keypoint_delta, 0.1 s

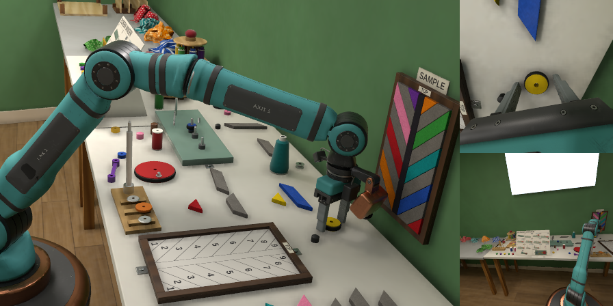R 298 675 1157, -1 100 0, 76 1 65, 65. Base. Camera 690, 3 41 91, 100 -8 0

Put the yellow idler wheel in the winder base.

R499500501533500525473499473 B500500500
